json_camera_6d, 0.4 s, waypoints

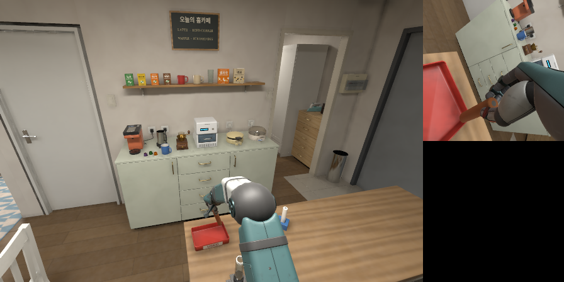R 12 354 947, 26 81 52, -55 -32 77, 16, tips 15 30 124, 21 60 125, 4 62 125. Base. Camera 856, 0 -92 -39
{"arm": {"position": [0.012, 0.354, 0.947], "rotation": [-0.796, 0.485, -0.361, -0.547, -0.324, 0.772], "gripper": 0.016, "thumb": [0.015, 0.030, 0.124], "index": [0.021, 0.060, 0.125], "middle": [0.004, 0.062, 0.125]}, "base": [0.000, 0.000, 0.000]}

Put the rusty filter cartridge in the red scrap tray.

{"arm": {"position": [0.011, 0.367, 0.952], "rotation": [-0.795, 0.486, -0.363, -0.550, -0.326, 0.769], "gripper": 0.002, "thumb": [0.017, 0.041, 0.122], "index": [0.021, 0.052, 0.123], "middle": [0.004, 0.058, 0.124]}, "base": [0.000, 0.000, 0.000]}
